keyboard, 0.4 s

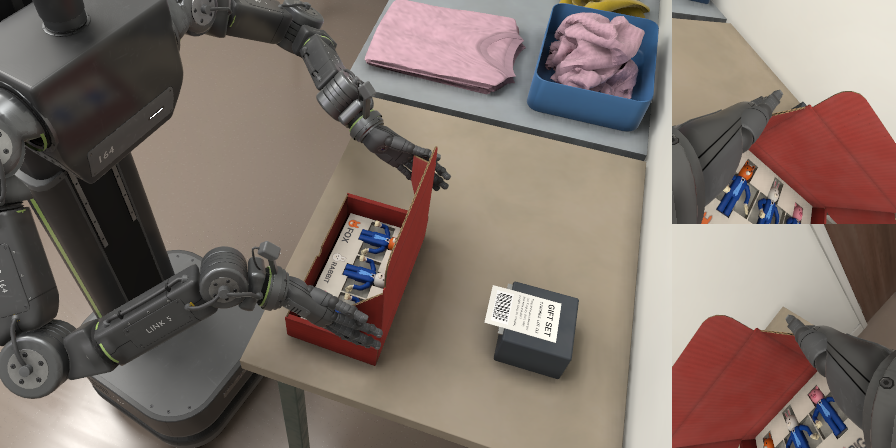R 31 805 515, 79 19 58, 48 39 -79, 23, tips 46 87 63, 22 116 87, 3 129 85, -15 121 82, -33 102 73. L 120 806 725, 11 18 -98, -91 -39 -17, 24, tips 47 -87 62, 23 -121 81, 4 -127 88, -15 -121 82, -33 -103 72. Base. Camera 1760, 0 79 62, 100 0 0

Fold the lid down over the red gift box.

R> d38 s32 i2 j5 z2 thumb 1 0 1 index 0 2 -2 L> d45 s3 i3 q4 j6 thumb 0 1 0 little 0 0 -1
